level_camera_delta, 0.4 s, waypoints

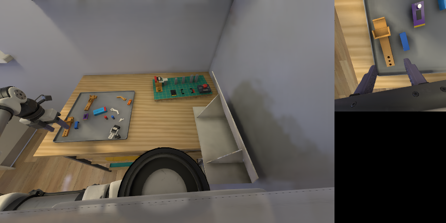R -549 508 262, 0 100 -1, 98 0 20, 59. Base. Head -3 54. Camera 571, 0 81 58, 100 0 0

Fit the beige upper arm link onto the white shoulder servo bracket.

R497518498 B500500500
